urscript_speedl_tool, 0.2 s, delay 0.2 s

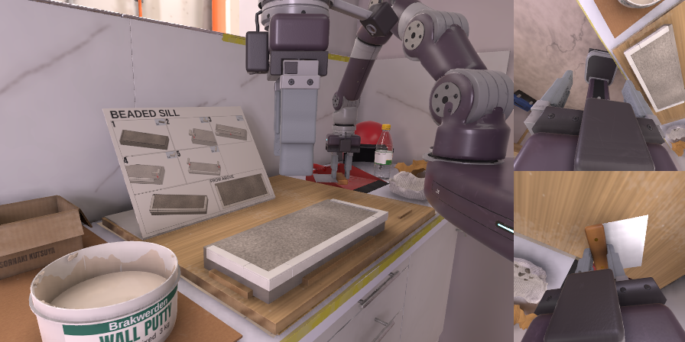R 262 231 1011, 0 100 2, -100 0 6, 29. L 35 55 340, 0 100 0, 0 0 100, 94. Base. Camera 312, 0 22 98, 100 -1 0

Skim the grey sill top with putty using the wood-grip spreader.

speedl(in_tool([0.204, 0.106, -0.040, -0.03, 0.00, 0.69]), a=5) # right
rq_move(203) # right
speedl(in_tool([0.000, 0.000, 0.000, 0.00, 0.00, 0.00]), a=5) # left
rq_move(0) # left
set_base([0.000, 0.000, 0.00])
